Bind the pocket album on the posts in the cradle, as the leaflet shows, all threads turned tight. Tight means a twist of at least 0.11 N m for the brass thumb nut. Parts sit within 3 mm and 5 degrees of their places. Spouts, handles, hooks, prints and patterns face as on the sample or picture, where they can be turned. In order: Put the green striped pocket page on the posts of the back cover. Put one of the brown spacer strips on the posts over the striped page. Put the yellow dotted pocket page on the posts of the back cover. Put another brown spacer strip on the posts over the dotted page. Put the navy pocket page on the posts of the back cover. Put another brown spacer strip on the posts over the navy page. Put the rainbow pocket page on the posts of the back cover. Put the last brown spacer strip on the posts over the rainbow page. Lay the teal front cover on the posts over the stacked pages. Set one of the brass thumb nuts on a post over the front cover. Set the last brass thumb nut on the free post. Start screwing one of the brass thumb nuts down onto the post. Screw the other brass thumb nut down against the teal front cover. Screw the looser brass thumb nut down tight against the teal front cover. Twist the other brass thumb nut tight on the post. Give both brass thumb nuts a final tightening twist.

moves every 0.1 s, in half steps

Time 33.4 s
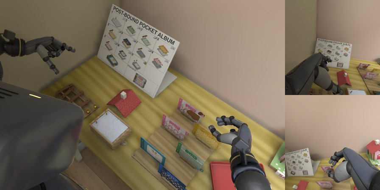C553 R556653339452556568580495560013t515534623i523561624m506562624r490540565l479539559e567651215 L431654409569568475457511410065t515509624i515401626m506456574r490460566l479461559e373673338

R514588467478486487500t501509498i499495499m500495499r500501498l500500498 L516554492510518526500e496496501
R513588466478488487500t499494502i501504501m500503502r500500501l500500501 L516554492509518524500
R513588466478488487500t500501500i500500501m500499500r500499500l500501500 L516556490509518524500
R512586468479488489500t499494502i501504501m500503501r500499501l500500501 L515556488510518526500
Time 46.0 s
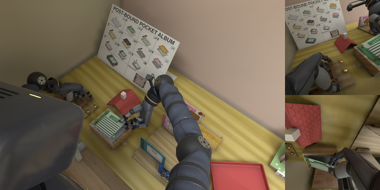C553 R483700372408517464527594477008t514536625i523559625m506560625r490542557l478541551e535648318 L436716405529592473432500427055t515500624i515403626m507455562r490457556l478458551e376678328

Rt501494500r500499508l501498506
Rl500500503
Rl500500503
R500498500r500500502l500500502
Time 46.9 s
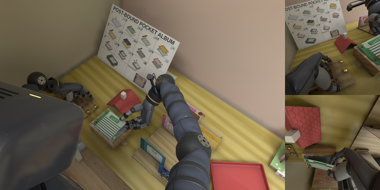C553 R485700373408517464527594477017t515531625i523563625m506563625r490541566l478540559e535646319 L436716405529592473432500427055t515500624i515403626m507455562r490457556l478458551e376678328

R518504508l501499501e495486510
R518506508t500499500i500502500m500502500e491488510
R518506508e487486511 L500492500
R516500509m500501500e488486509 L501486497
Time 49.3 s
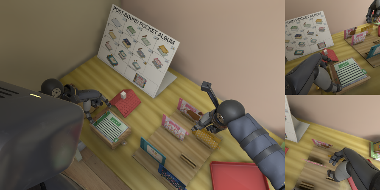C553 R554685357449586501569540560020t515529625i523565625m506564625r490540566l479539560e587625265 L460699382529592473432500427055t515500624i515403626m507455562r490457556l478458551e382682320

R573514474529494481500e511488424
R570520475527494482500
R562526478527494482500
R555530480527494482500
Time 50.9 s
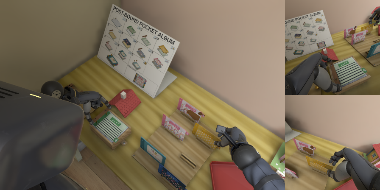C553 R575700352469591529568501573020t515529625i523565625m506564625r490540566l479539560e587629245 L460701381530592473432501427055t515500624i515403626m507455562r490457556l478458551e381683318

Rt500506500i500495500 L500506500
Rt500506500i500495500m500495500 L501504502
R500500500t500505500i500494500m500495500 L498502501
Rt500505500i500494500m500495500 L498502501
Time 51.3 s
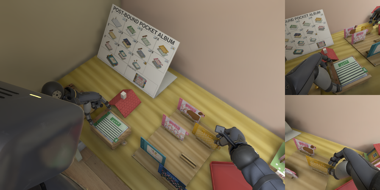C553 R575701352469591529569500573007t515536625i524558626m506558625r490540566l479539560e587629246 L460702381530592473432501427056t515501624i515404626m507455562r490457556l478458551e381683318

Rt500505500i500494500m500495500 L497504499
Rt500505500i500494500m500495500 L499504498
Rt500505500m500495500 L501506497
Rt500504498i500498498m500499499 L502508499
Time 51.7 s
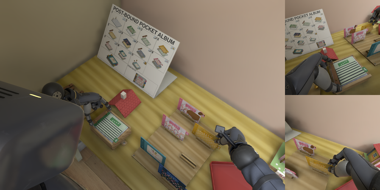C553 R575701352469591529569500573000t515540625i524553626m506553626r490540566l479539560e587630246 L460703381530592473432501427056t515501624i515404626m507455562r490457556l478458551e381683317

Rt501510496i499496498m500498498r500500498l500501498 L501508502
Rt501515494i498494497m499496497r500500497l500500497 L501508502
Rm499494497l501500497 L498508501
Ri498493497r500500497l501500497 L497508499
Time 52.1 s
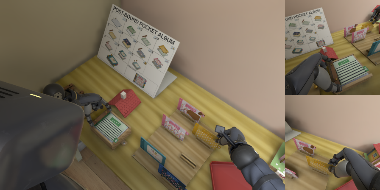C553 R575701352469591529569500573000t515542624i523553626m506554625r490540564l479539557e587630246 L460705381530592473432501427056t515501624i515404626m507455562r490457556l478458551e381683317

Rt502513495r500500497
Rl500500498 L502502499
Rr500500497l500500498
L500500500
Rr500500497l500501498
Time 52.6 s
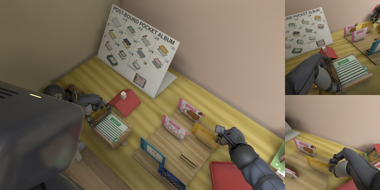C553 R575701352469591529569500573000t515542624i523553625m506554625r491540560l479539554e587630246 L460705381530592473432501427056t515501624i515404626m507455562r490457556l478458551e381683317

hold
R500498500 Lt501488501i500512502
R500488500r499501498l500501499 Lt500496501i500504501
R500474500498502501500 Lt500501500i500499500
R496454501493502505500 Lt500502500i500498500
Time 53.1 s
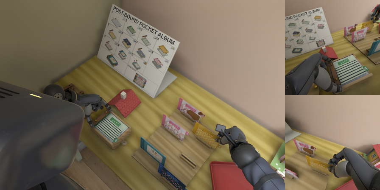C553 R575699352469591529569501573000t515542624i523553625m506554625r490541557l479541552e588628246 L460705381530592473432501427057t515501624i515403626m507455562r490457556l478458551e381683317

R493438505488502509500 L500498500t500503500i500497500
R486428507479504514500r500502499l500501499e511462517 L500490500t500504500i500497499
R477426508474504518500 L498480501t500506500i500496499m500501504r500501502l500501501
R468432512471504519500 L495472504i500498500m500502507r500502506l501502505
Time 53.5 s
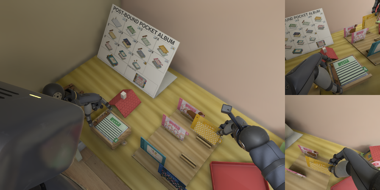C553 R572685353462591519570514570000t515542624i523553625m506554625r490542556l478542551e589622249 L460704381530592473432501427063t515506624i515400625m507455562r490457556l478458551e381683317

R458442513471504521500 L488470513i500499500m500502508r500502504l500501503
R448452515471502521500 L471482532500498500500m500500506r500503504l501501506
R440462517471502521500 L455500546m500499505r500502504e486490520
R433472520471504521500 L447512553498498501500l501501504e485490518
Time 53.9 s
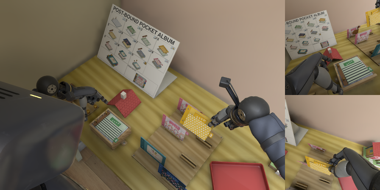C553 R560673355447585499567542561000t515542624i523553625m506554625r490543556l478542551e589619262 L454700387530592474433501426066t515509624i515398625m507457572r490460562l479460557e379681321

R426480520471506519500 L446514556500498500500
R421490522471504519500 L448514555500498500500r500500502
R418498521473504520500e478504574 L447514553500498500500l500500501
R415506522473504520500e473506573 L447516553500498500500m500500501
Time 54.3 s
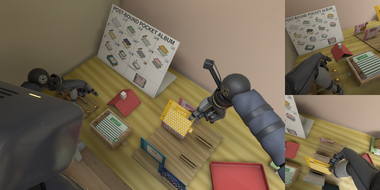C553 R543670359435574484561563548000t515542624i523553625m506554625r490543556l478542551e585619278 L442703399530592473434500425067t515509624i515398625m507456574r490461565l479461559e375678327

R412512521471504521500e467514574 L447516553500498500500r500499501
R410518522471504521500e461520574 L448516555500496500500
R411522524473506520500e457522569 L449518553
R410530522473504518500 L458516543500498500500
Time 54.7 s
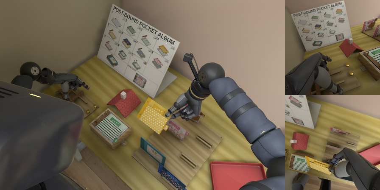C553 R523672364424559473551580530000t515542624i523553625m506554625r490543556l478542551e577623294 L431707411531591474435500424067t515509624i515398625m507456574r490460566l479461560e374675333

R411534519473504518500 L468510531
R413538519473504520500 L483506517
R418540519473506520500
R423542517471506521500
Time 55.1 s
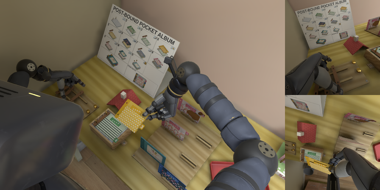C553 R503680368416540464539591511000t515542624i523553625m506554625r490543556l478542551e564631307 L426708416531591474436500423067t515509624i515398625m507456574r490460566l479461560e373674335

R427544516473504520500
R433548514473504520500
R441546513473504518500
R455540510478504514500
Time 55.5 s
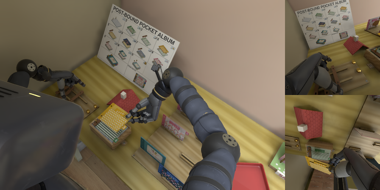C553 R490688370410521461526596492000t515542624i523553625m506554625r490543556l478542551e548640316 L426708416531591474436500423067t515509624i515398625m507456574r490460566l479461560e373674335

R467530508485504512500
R484516502492502507500
R496504499
hold
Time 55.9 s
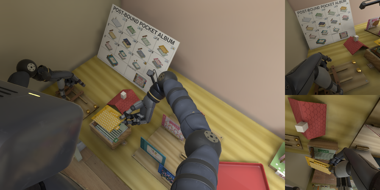C553 R484693372409510461519597482000t515542624i523553625m506554625r490543556l478542551e540642318 L426708416531591474436500423067t515509624i515398625m507456574r490460566l479461560e373674335

hold
hold
hold
R502504499 L500506500t500503499i500497499
R502510499498500501500 L500512500
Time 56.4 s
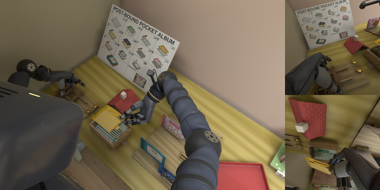C553 R484693372408511461519597482000t515542624i523553625m506554625r490543556l478542551e540642318 L426709416531591474436500423067t515510624i515397625m507456574r490460566l479461560e373674335

R500516500496500501500 L502520499i500497499
R498518501496498501500 L500524500
R498516501496498501500 L499524498
R500512500 L499522498
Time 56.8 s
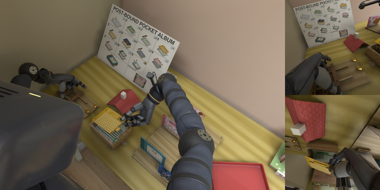C553 R484696372409508460518596479000t515542624i523553625m506554625r490543556l478542551e536643320 L426713415531591474436500423071t515512623i515394624m507456574r490460566l479461560e374674335

R499510498 L500516500
R502508499 L500510500t500491501i500504501
R502508499 Lt500485502i500511502
L500502500t500486501i500511501
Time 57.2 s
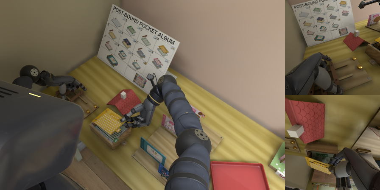C553 R484698372409508460518596479000t515542624i523553625m506554625r490543556l478542551e534644320 L426716415531591474436500423061t515504624i515399625m507456574r490460566l479461560e375675334

R500504500 Lt500494500
Lt500498500i500503501
Lt500492501i500509502m500500498r500500498l500500498
R498500501 Lt501486502i501515503m500500497r500500497l501500497
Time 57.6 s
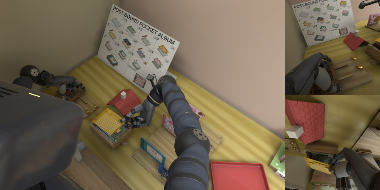C553 R484699372409508460518596479000t515542624i523553625m506554625r490543556l478542551e534644320 L426716415531591474436500423057t515502624i515402625m507456574r490460566l479461560e375675334

R497500499i498492497m500493496 Lt501485501i501515502
Lt501483501i501516502m500500497r500500497l501499497
R501500497 Li500516501m500500497r500500497
R504500499 Lm500500497l500500498
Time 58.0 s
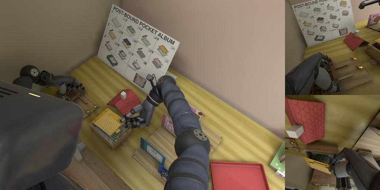C553 R484699372409508460518596479000t515542624i523553625m506553624r490543556l478542551e534644320 L426716415531591474436500423055t515500625i516404626m507456571r490460562l479460556e375675334

R503500501499500498500 Lm500500497r500500497l500500498
R499500503498500494500
R496500501498500494500 Lm500500497r500499497l500499498
R496500501500500494500
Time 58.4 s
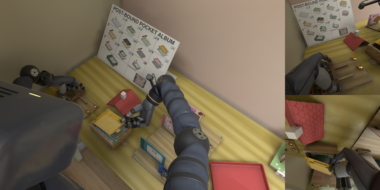C553 R484699372409510460521595478000t515542624i523553625m506553624r490543556l478542551e533643321 L426716415531591474436500423055t515500625i515404625m507456567r490460559l479460554e375675334

R496502499500500494500 Lm500500497l500499498
R497502499500500494500 Lm500500497r499499498l500499498
R497502499497500492500
R500500500497500492500
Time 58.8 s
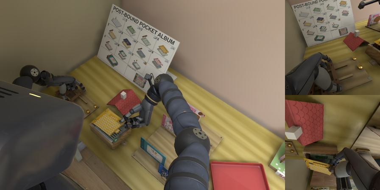C553 R483700372409514460525594478000t515542624i523552625m506553624r490543556l478542551e533643321 L426716415531591474436500423055t515500625i515404625m507456564r490459557l478459552e375675334

Lt500484501m500499499r500498499
R500500500
hold
hold
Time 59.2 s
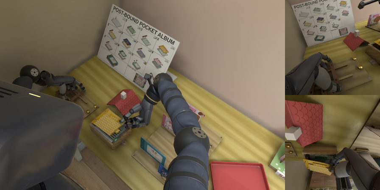C553 R483700372410516460527593477000t515542624i523552625m506553624r490543556l478542551e533643321 L426716415531591474436500423056t515501625i515404625m507455562r490457556l478458551e375675334

hold
hold
R500500500500502500500
R502500499
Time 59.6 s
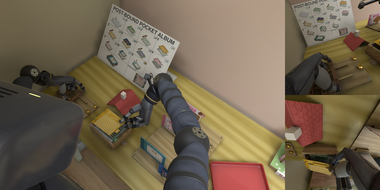C553 R483700372410516460527593477000t515542624i523552625m506553624r490543556l478542551e533643321 L426716415531591474436500423056t515501625i515404625m507455562r490457556l478458551e375675334

R502500499499500498500
hold
R498498501499500498500
R500498500499500496500m499494497
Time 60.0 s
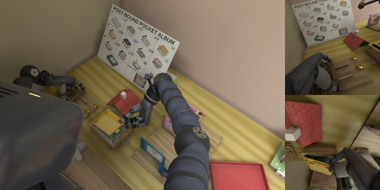C553 R483700372410517460528593476000t515542624i523553625m506553624r490543556l478542551e533643321 L426716415531591474436500423056t515501625i515404625m507455562r490457556l478458551e375675334

R499498498499500496500
R497500499499500496500
R498500501496500495500
R499498503496500495500
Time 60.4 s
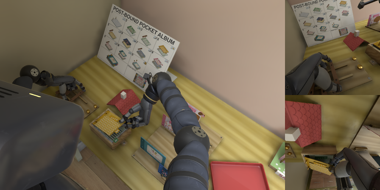C553 R483700372410519460531592475000t515542624i523553625m506553624r490543556l478542551e533642322 L426716415531591474436500423056t515501625i515404625m507455562r490457556l478458551e375675334

R499500503498500494500
R500500500
hold
hold
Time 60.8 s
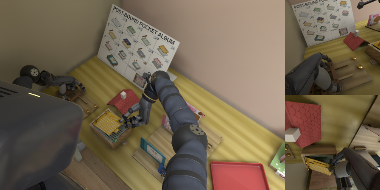C553 R483700372411521460533591474000t515542624i523553625m506553624r490543556l478542551e532641322 L426716415531591474436500423056t515501625i515404625m507455562r490457556l478458551e375675334

hold
Rt501510497i499494498m500496498
Rt500503499i500498499m500499499
Rt500499500i500501500m500501500
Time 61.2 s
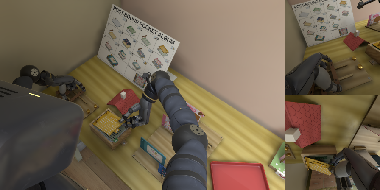C553 R483700372411521460533591474000t515541624i523553625m506553624r490543556l478542551e532641322 L426716415531591474436500423056t515501625i515404625m507455562r490457556l478458551e375675334

Rt500498500i500502500m500502500
Rt500497500i500503500m500503500
Rt500496500i500504500m500504500
Rt500492500i500508500m500507500r500500503l500498504
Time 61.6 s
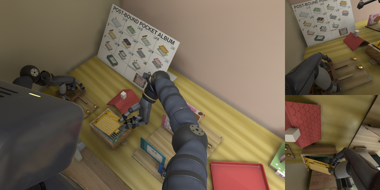C553 R483700372411521460533591474003t514538624i523556625m506557625r490543556l478542551e532641322 L426716415531591474436500423056t515501625i515404625m507455562r490457556l478458551e375675334

Rr500499504l500499503
Rm500504501r500498507l501498506
Rl500500503
Rr500500503l500500503
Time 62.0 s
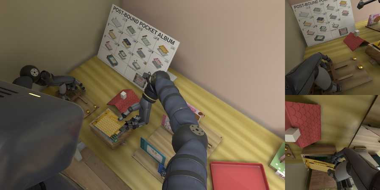C553 R483700372411521460533591474016t514531624i523562625m506563625r490541562l478540556e532641322 L426716415531591474436500423056t515501625i515404625m507455562r490457556l478458551e375675334

R500498500r500500502l500500502
Rr500500502
R504500501r500499503
R510502503r500500502l501500501
R513506506r500500501
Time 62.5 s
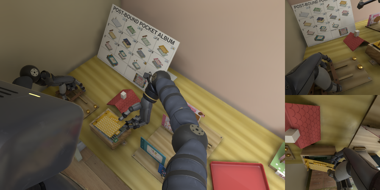C553 R484700372411521460533591474016t515531624i523563625m506563626r490540566l478540558e532641322 L426716415531591474436500423056t515501625i515404625m507455562r490457556l478458551e375675334

R513508508
R515508507l500499501
R516506509
R516506509 L500492500t499484501
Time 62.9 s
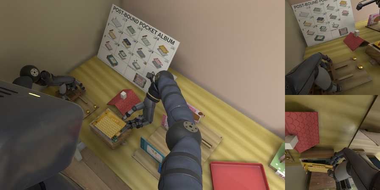C553 R487701374411521460533591474016t515531624i523563625m506563626r490541566l479539559e527640324 L426716415531591474436500423056t515501625i515404625m507455562r490457556l478458551e375675334

R517504507t500498500i500502500m500501500 L501486497
R517494505501500497500 L509480490
R517484505505500496500 L517478481
R518482498513500495500e586498480 L527478473500502500500
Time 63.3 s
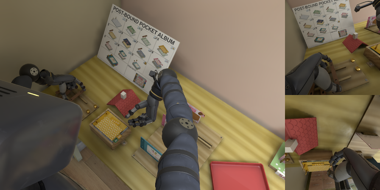C553 R491701376411523460534591475019t514529624i523564625m506564626r490541566l478539560e527639325 L428712414531591474436500423056t513501625i515404625m507455562r490457556l478458551e374675333

R516484490521498493500 L533482469
R515484484524498489500 L536484466t501483501
R517480481528498488500 L539482460500502500500
R519480476529498487500 L539482456
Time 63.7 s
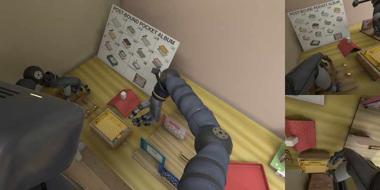C553 R494697373414536464542591492020t514529624i523564625m506564626r490541566l478539560e548637317 L436709406530592474435500424056t514501625i515404625m507455562r490457556l478458551e374677329

R520480474532498488500 L543480455
R524480472532498488500 L543480455e513512478
R527480469531498487500 L544480457499502498500e517512481
R530482466531496487500 L544480457
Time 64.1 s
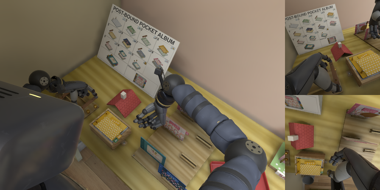C553 R500694368419552474551585513020t514529624i523564625m506564626r490541566l478539560e564634306 L445704397531591474434500425056t514501625i515404625m507455562r490457556l478458551e377679324

R532482465531496487500 L544482457500502500500
R535484462531496487500 L544482457t502483501
R538486457532496488500e553478434 L543482455500502500500
R541486453532498488500 L540484458500504500500
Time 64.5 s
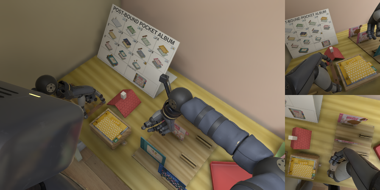C553 R508691360425565486558574534020t514529624i523564625m506564626r490541566l478539560e576629292 L455700387530592473433500426056t514501625i515404625m507455562r490457556l478458551e379681321

R544486450531498487500 L533490467
R545490448529498487500 L523496477
R547492443529498487500 L510500488
R550494439531496487500
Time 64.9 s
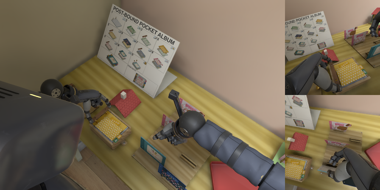C553 R517689351431573500563560549020t514529624i523564625m506564626r490541566l478539560e585627273 L460699382530592473432500426056t515501625i515404625m507455562r490457556l478458551e381682319

R551496435531496487500 L500500500500502500500
R551498430531498487500
R550502427531498487500
R549506423531498487500
